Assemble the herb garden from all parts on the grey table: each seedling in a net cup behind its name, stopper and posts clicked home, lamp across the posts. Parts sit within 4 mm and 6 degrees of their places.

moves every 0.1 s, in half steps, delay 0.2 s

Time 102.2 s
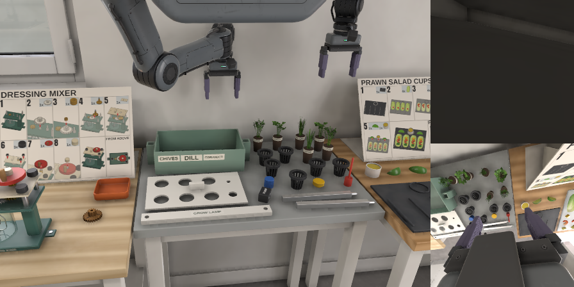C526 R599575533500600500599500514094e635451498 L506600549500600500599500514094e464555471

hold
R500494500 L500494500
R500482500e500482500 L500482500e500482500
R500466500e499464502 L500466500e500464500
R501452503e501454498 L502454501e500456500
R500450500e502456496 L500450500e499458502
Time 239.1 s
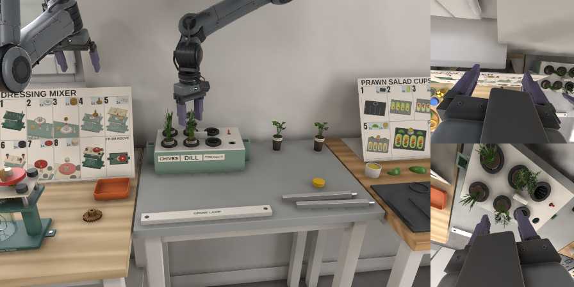C526 R481605515499600501570500571059e549502523 L392572529499594534600500502094e392544426

R584484538502512501500
R590516543501514503509
R593532542501514503500e573484461
R593534542504514502500e563484463
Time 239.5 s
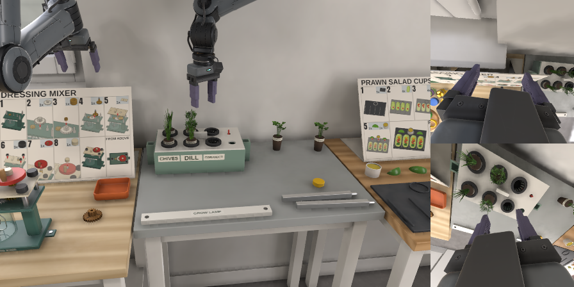C526 R496597522499600503576499564059e566495518 L392572529499594534600500502094e393544426

R590534543504516502500e555488461
R591534542504516502500e549492461
R590534543504514502500e541494464
R592534544504514502500e534494469
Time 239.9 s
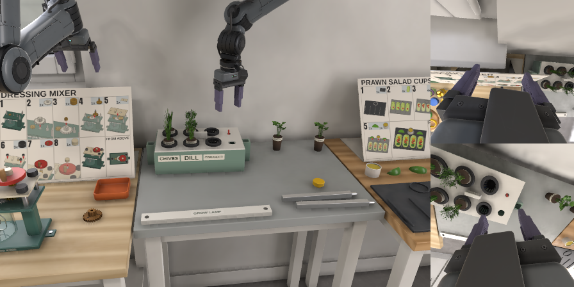C526 R516605532497600504584500555068e578492510 L392572529499594534600500502094e392544426

R590534543504516502500e527494475
R591534542504516502500e519502478
R588534543503514503500e515500481
R585532541504512502500e508504488
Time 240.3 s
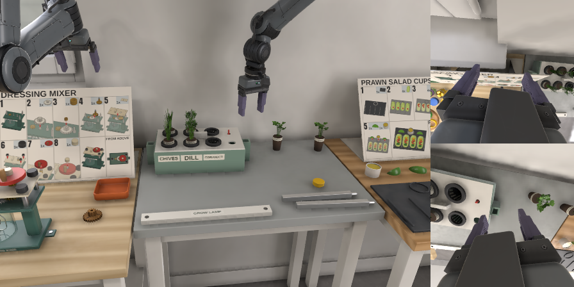C526 R536612541497600507589500545068e584492504 L392572529499594534600500502094e392544426

R574528536504508502500e503506493
R558522527502506501500
R542514519502506501500
R525508513
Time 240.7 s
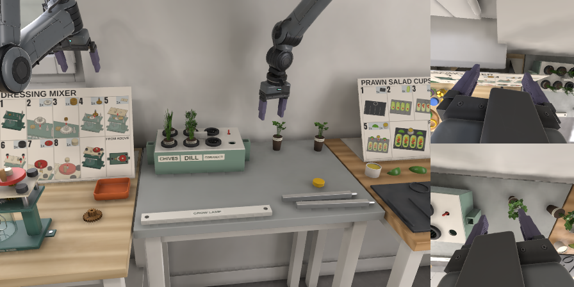C526 R554619549496599509592500538068e585493502 L392572529499594534600500502094e392544426

R513504506
hold
hold
hold
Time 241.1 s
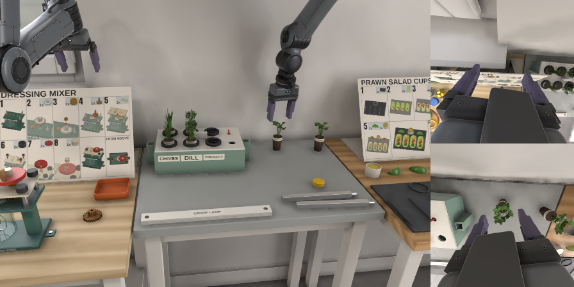C526 R559621552496599510593500536068e584494502 L392572529499594534600500502094e392544426

hold
R497518501
R497534501501502498497
R498534499
R500526500500500500500
R502514501
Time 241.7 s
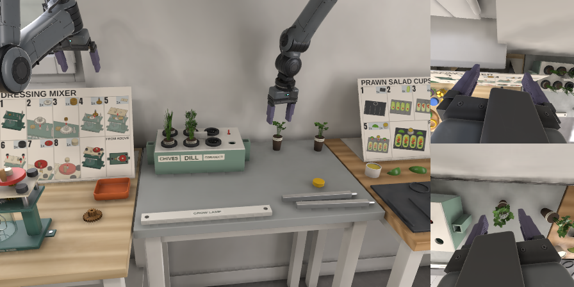C526 R559625552496599510594500535068e582498503 L392572529499594534600500502094e392544426

R500504500500500500497
hold
R500500500500500500497
hold
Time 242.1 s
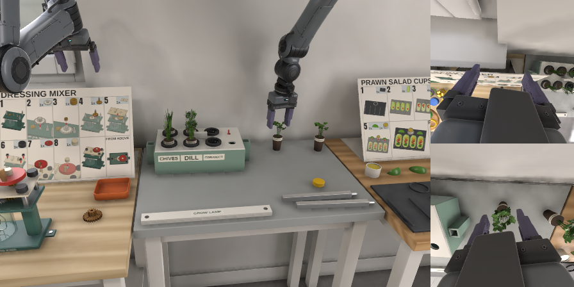C526 R559628552496599510594500535061e580499503 L392572529499594534600500502094e392544426

R500500500500500500497
hold
R500502500500500500497
hold
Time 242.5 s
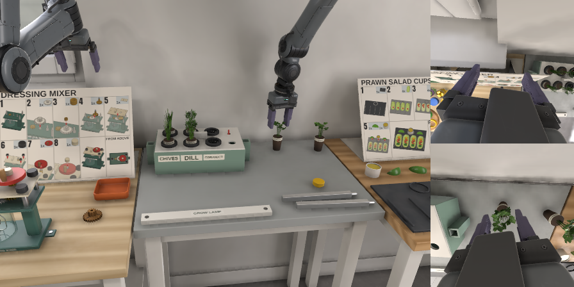C526 R559628552496599510594500535055e580499503 L392572529499594534600500502094e392544426

R500500500500500500497
hold
R500500500500500500497
R500500500
